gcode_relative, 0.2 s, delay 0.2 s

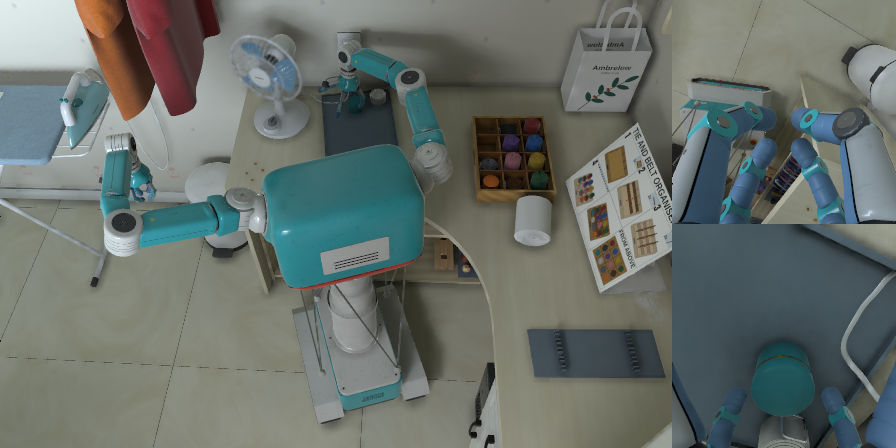R 623 -155 59, -2 12 -99, 84 -54 -8, 126, tips 0 -105 99, 104 0 100, 0 53 123, -52 0 123. L 278 558 197, -1 1 -100, 60 80 0, 20, tips 0 17 123, 17 0 123, 0 -17 123, -17 0 123. Base. Camera -1008 176 1621, 58 -9 -81, -24 -97 -7

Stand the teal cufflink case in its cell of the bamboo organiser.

T1 G91 G1 X-0.3 Y-0.1 Z-0.8
T2 G91 G1 X0.0 Y0.0 Z0.0 A0.0 B0.0 C0.0 S19.7
